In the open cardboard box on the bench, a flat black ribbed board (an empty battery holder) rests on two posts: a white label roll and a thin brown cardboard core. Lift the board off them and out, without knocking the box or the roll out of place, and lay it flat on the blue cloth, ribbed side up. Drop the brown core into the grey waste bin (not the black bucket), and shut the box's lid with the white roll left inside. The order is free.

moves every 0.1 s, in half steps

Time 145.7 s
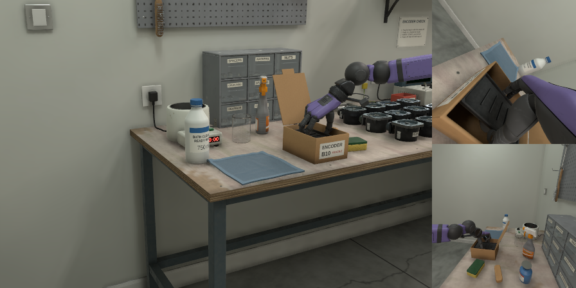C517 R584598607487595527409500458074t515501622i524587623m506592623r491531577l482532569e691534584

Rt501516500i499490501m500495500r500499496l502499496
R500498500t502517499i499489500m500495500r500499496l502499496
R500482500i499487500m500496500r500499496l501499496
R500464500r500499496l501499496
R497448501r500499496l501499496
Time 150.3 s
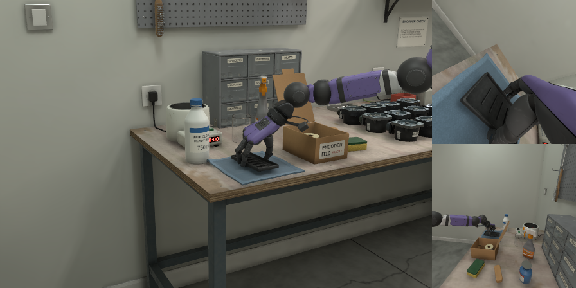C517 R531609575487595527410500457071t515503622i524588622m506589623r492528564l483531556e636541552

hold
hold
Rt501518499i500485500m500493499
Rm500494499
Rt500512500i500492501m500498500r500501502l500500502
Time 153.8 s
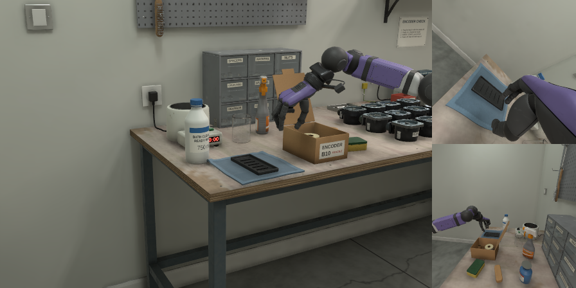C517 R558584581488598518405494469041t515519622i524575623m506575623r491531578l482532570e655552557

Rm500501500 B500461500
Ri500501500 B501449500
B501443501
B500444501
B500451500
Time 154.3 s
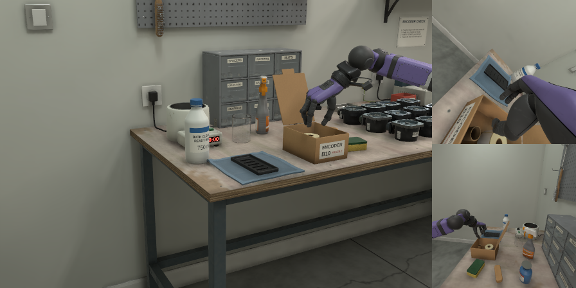C517 R581584592489598518405495469042t515519622i524576623m506576623r491531578l482532570e678552568

R498500499 B500463500
B500479500
hold
hold
hold
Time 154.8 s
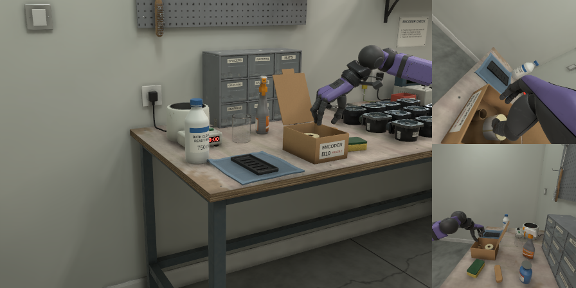C517 R590584596488598518405494469042t515519622i524576623m506576623r491531578l482532570e687552573

hold
hold
hold
R500516500
R499534502
R500552500
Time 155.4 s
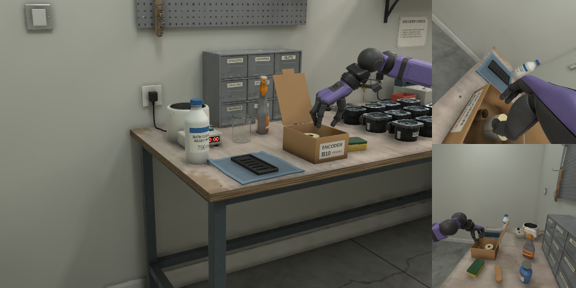C517 R590587597489598518405495469042t515519622i524576623m506576623r491531578l482532570e688553572

R499558502
R500556500
R500548500
R500538500
R500530500
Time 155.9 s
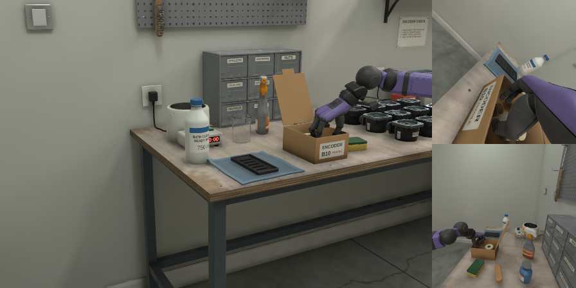C517 R590601597489598518405495469042t515519622i524576623m506576623r491531578l482532570e691556568

R500518500
hold
hold
hold
Rt500504500i500495500m500496500
Rt500512500i500487500m500488500
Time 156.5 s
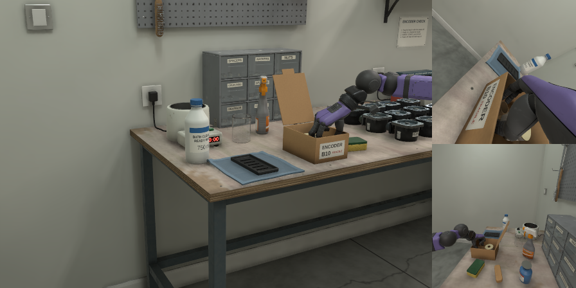C517 R590603597489598518405495469040t515520622i524575623m506576623r491531578l482532570e692556568

Ri500487500m500488500
Rt500511500i500492500m500488500
Rt500499500i500498500m500495500
Rt500502499i500497500m500500499
Rt501509497i499493499m500499499r500499497l501500499
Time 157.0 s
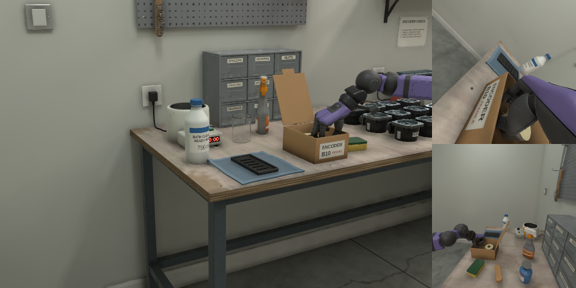C517 R590603597488598518405495469020t515528622i524564623m506562623r491531578l482532570e692556568

Rt502516494i499491498m500495497r500499496l501499496
R500496500t502517494i498490498m500493497r500499496l502499496
R500478500t503517494i498489497r500499496l502499496
R500456500500502500500t502513496i498489498m500495499r500499496l502500496
R500432500497508503500t502511497i499491498m500497499r500499496l501499496
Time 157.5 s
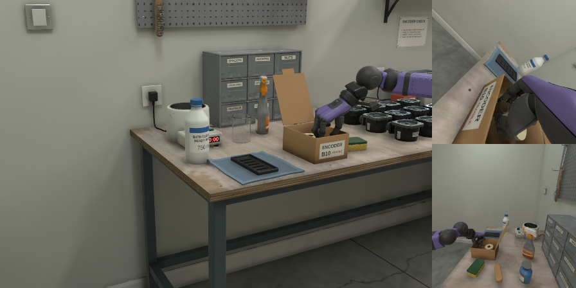C517 R590598597488598518405494469017t515531621i524564623m506561622r491530573l484531564e691556569

R501418498494514506500r500499496l501499496
R502424501493522510500r500499496l500500496
R502438501491528514500t502514496r500499496
R502450499490532514500t503516495i498491498m499496499r500499496
R502452501490530514500t503514495i498492498m499497499r500500496l500501498
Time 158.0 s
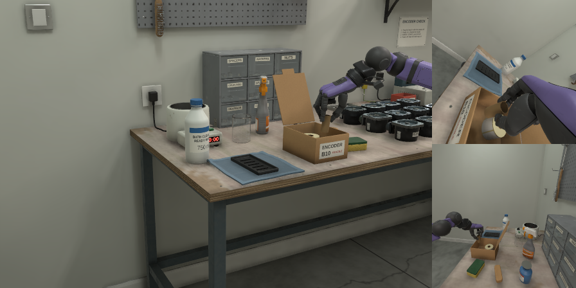C517 R590580597482597515402484491017t515530622i524563623m506561622r492528568l483531559e693557567

R500460500492524512500t502512496r500500496
R502474501495516509500m500498499
R502488501499508504500r500500497
hold
R500500500500500500500
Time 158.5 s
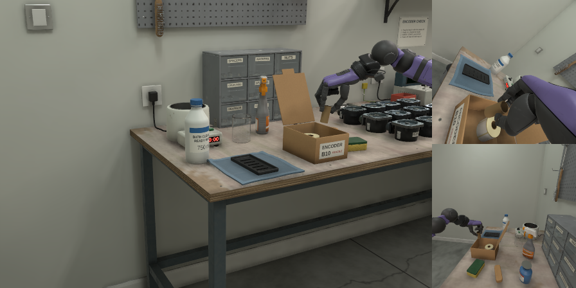C517 R590574597478597514403477504017t515531622i524564623m506561622r492528565l483531556e696559564

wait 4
R498500499
hold
R498500499
hold
hold
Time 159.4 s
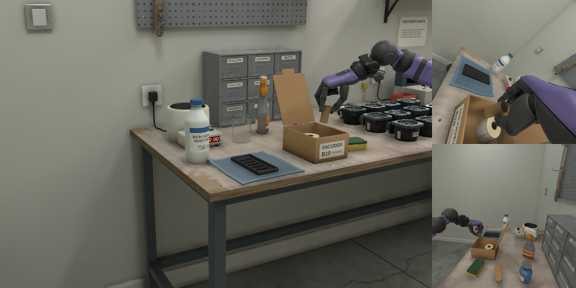C517 R590574597478597513403477504017t515531622i524564623m506561622r492528565l483531556e695559564

B500502500
B500506500
B500511500
B500517500
B500523500
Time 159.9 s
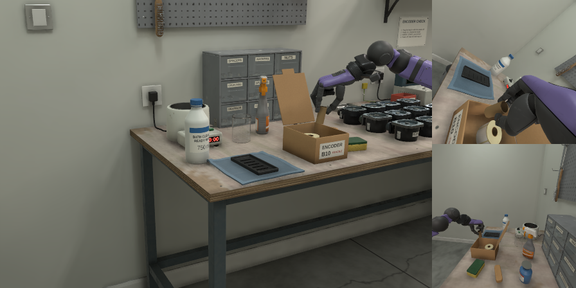C517 R585574595478597513403477504017t515531622i524564623m506561622r492528565l483531556e692559562

B500529500
B500534500
B500539500
B499544500
B499549500
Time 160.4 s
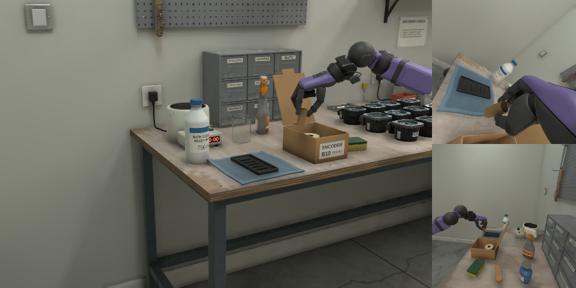C517 R567574586478597513403477504017t515531622i524564623m506561622r492528565l483531556e675559554

B500554500
R498498501 B500558500
B500561501
B500564501
B500567500
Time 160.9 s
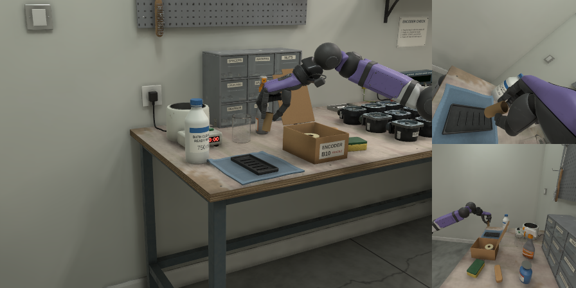C517 R541574573478597513403477504017t515531622i524564623m506561622r492528565l483531556e647559541

B499570500
B499572500
B500574500
B500575500
B500576500
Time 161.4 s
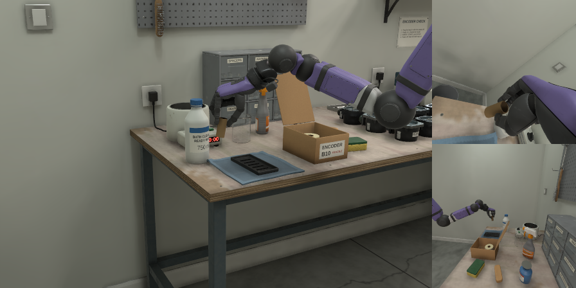C517 R507574556478597513403477504017t515531622i524564623m506561622r492528565l483531556e612559524

B500576500
B500576500
B500576501
B499575501
B499573500
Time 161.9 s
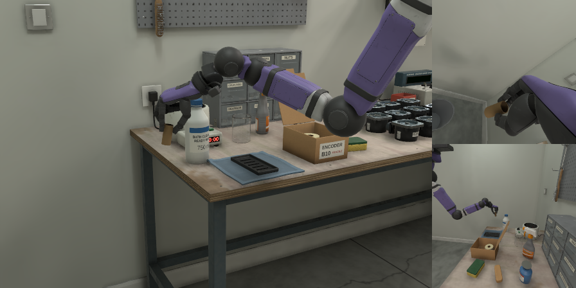C517 R467574536478597513403477504017t515531622i524564623m506561622r492528565l483531556e576559506

Rt501510497i499490498m500497499 B500570500
B500568500
B500565500
B500562500
Rt503512496i498492498 B500558500
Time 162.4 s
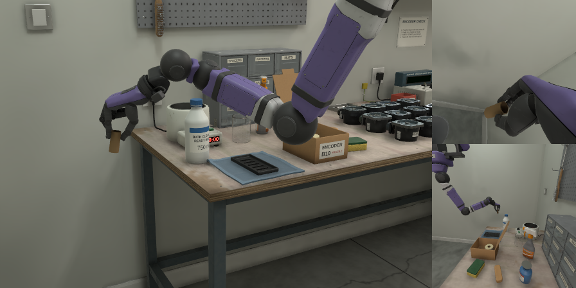C517 R435574522478597513403477504017t514529622i524562623m506560622r492528565l483531556e544559491

B500555500
B500550500
B500545500
B500540501
B500536501
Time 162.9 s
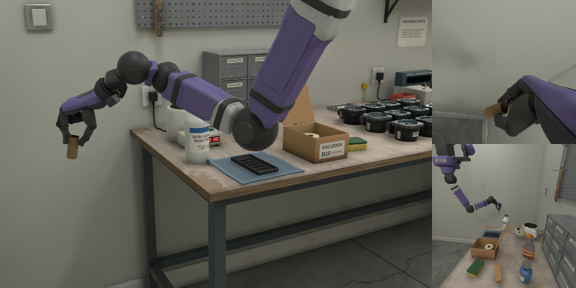C517 R413574511478597513403477504017t515529622i524562623m506560622r492528565l483531556e521559479

B500530500
B500524500
B500518500
B500513500
B500507500
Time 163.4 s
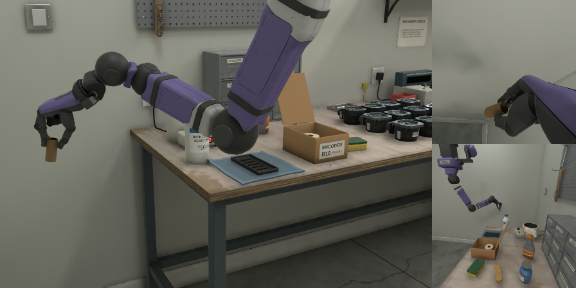C517 R404574506478597513403477504017t515529622i524562623m506560622r492528565l483531556e510559474

hold
hold
hold
hold
R503518503499506502500
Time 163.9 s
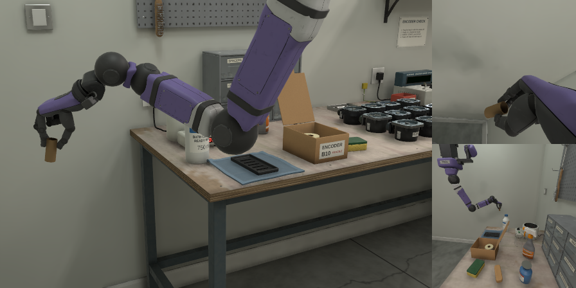C517 R404574506478597513403477504017t515529622i524562623m506560622r492528565l483531556e510559474

R510538507496512505500
R518566510496518507500t502513496
R519584519495522509500m500499499
R524598518495524509500m500498499
R524602518497524510500t502515496i499491498m500497499
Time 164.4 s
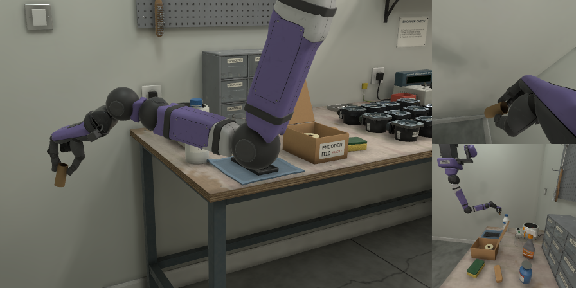C517 R408591509474596513406472520017t515529622i524563623m506560622r492528565l483531556e520564465

R520602517498522508500t503517495i498490498m500496499
R516602515498520508500t503517494
R515600513498516508500t503517494i498489497
R515602511498514506500
R513602510497512503500
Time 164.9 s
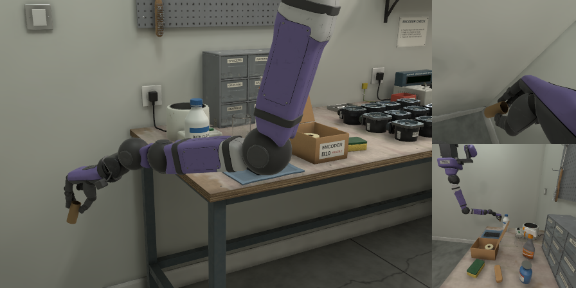C517 R412621513470594515413467537016t515530622i524563623m506560622r492528565l483531556e525565461

R508600509499510504500t503515495i498489497
R506598506499506502500t503516495i498488497m500496498
R506594502499504502500
R503572503
R504548501t501511497i499490498m500499500
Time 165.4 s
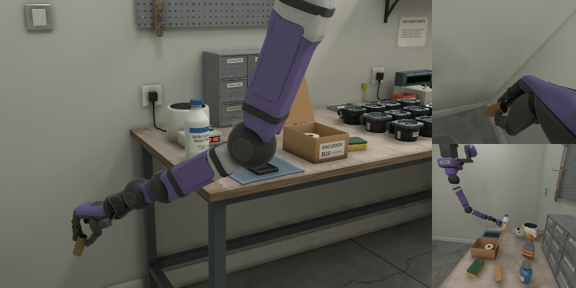C517 R414643514469594515416466541016t515530622i524563623m506560622r492528565l483531556e518563465

R502524501
R500508500
Rt502512496i498492498m500498499
Rt503512496
hold
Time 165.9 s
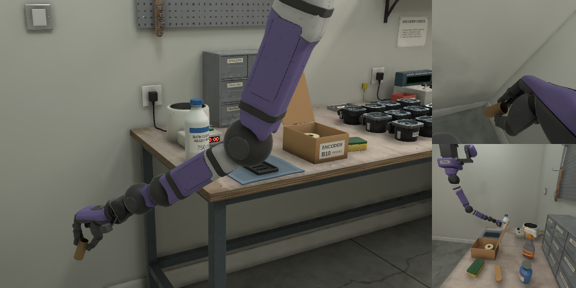C517 R414645515469594515416466541017t515529622i524563623m506560622r492528565l483531556e516562466

hold
hold
R502500501
hold
hold
hold
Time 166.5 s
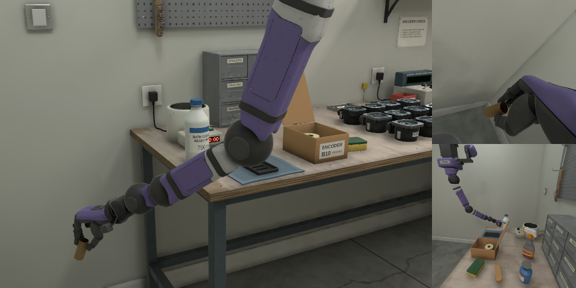C517 R414645515469594515416466541017t515529622i524563623m506560622r492528565l483531556e517563466

R500494500t502510498i499494499
R500486500t501503499i500498500m500499500r500500499
R500480500t500499500i500501500m500501500r500499500
R500480500t500498500i500502500m500503500r499500500
R500480500t500497500i500503500m500504500r500500499
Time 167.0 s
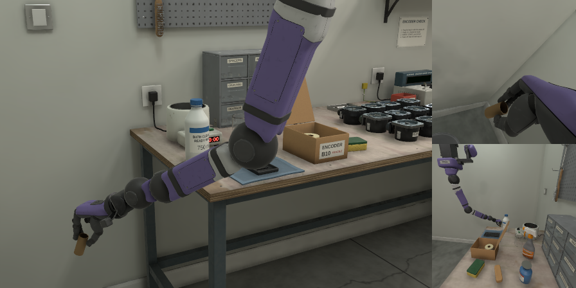C517 R414641515469594515416466541021t515527622i524565623m506562622r492528565l483531556e519563465

R500482500t500496500i500505500m500505500r500500499
Rt500490500i500512500m500513501r500500503l500500506
Rt500483500i500519500m500520501r500502507l500500509
Rt500478500i500524499m500526501r500502507l500499508
Rt500479500i500523497m500525500r500501505l499501505
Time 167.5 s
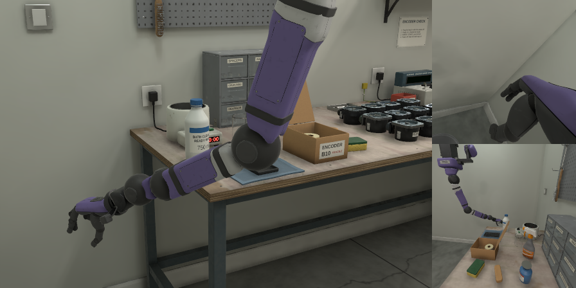C517 R414640515469594515416466541067t515506623i524588623m506588623r492530573l483531564e520564464

Rt500485499r500501503l499502504
R500490500r499501503l500502504
R499470502r499501503
R494446505r500501503l500500502
R484420512
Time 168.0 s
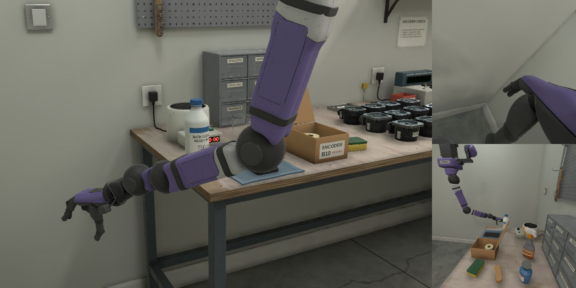C517 R413632515469594515416466541089t515495622i524599621m506600623r491531577l482532569e522564463

R472406523501502503500l500500501
R457404537l500500502
R450408545503502503500
R448410553503504503500
R458414554503504503500
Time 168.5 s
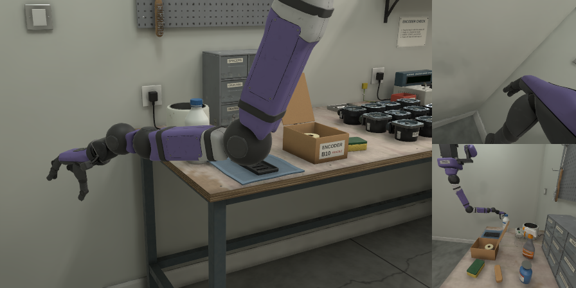C517 R403609525467593518417463542089t515495622i524599621m506600623r492531578l482532570e516562467

R465412560501506503500
R473414565501508503500
R481414569503508503500
R490416572503510503500
R501420578501510503500
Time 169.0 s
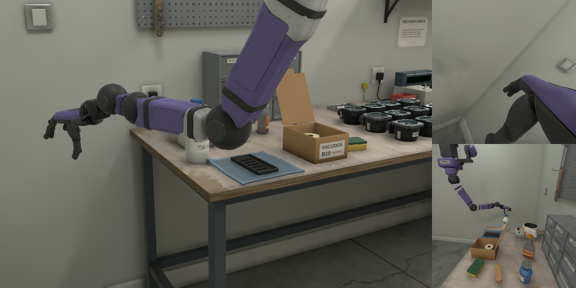C517 R397584544466592522422460548089t515495622i524599621m506600623r492531578l482532570e507557476

R509424580501512503500
R520428584501514503500
R526432584502514501500
R536436587502514501500
R542442586502514501500
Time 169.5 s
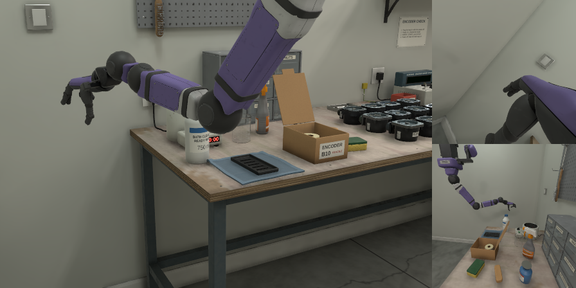C517 R403566567468591527429458556089t515495622i524599621m506600623r492531578l482532570e503551486

R549446584501516503500
R554450584502516501500
R560454582502516501500
R567458582502516501500
R572462579502518501500
